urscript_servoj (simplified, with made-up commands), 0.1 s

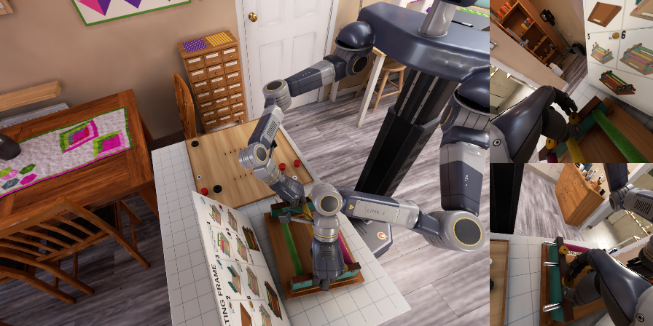R joints 4 80 -80 43 113 -89 -91, 516 33 981, 0 0 -100, -63 78 1, 24, tips 15 27 124, 24 67 125, 6 66 125, -10 40 66, -21 39 60. L joints 32 67 -73 77 26 -103 90, 594 264 981, 0 0 -100, -52 -86 0, 22, tips 15 -28 125, 24 -65 126, 6 -66 125, -10 -40 66, -21 -39 59. Torso joints 628. Base. Camera 805 379 1715, -25 -60 -76, -87 49 -10
right: servoj([0.0693, 1.3879, -1.4028, 0.7571, 1.9728, -1.5553, -1.5891])
right: rq_move(191)
right: set_thumb([0.015, 0.027, 0.124])
right: set_index([0.024, 0.067, 0.125])
right: set_middle([0.006, 0.066, 0.125])
right: set_ring([-0.010, 0.040, 0.066])
right: set_little([-0.021, 0.039, 0.060])
left: servoj([0.5619, 1.1736, -1.2723, 1.3508, 0.4461, -1.8001, 1.5732])
left: rq_move(196)
left: set_thumb([0.015, -0.028, 0.125])
left: set_index([0.024, -0.065, 0.126])
left: set_middle([0.006, -0.066, 0.125])
left: set_ring([-0.010, -0.040, 0.066])
left: set_little([-0.021, -0.039, 0.059])
set_torso([0.628])
set_base([0.000, 0.000, 0.0000])

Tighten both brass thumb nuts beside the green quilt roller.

right: servoj([0.0638, 1.3918, -1.4087, 0.7461, 1.9799, -1.5669, -1.6078])
right: rq_move(209)
right: set_thumb([0.015, 0.031, 0.124])
right: set_index([0.024, 0.065, 0.125])
right: set_middle([0.006, 0.062, 0.125])
right: set_ring([-0.010, 0.041, 0.066])
left: servoj([0.5533, 1.1767, -1.2705, 1.3390, 0.4484, -1.8077, 1.5867])
left: rq_move(220)
left: set_thumb([0.016, -0.037, 0.122])
left: set_index([0.023, -0.060, 0.124])
left: set_middle([0.006, -0.062, 0.123])
left: set_ring([-0.010, -0.041, 0.065])
left: set_little([-0.021, -0.040, 0.058])
set_base([0.000, 0.000, -0.0003])
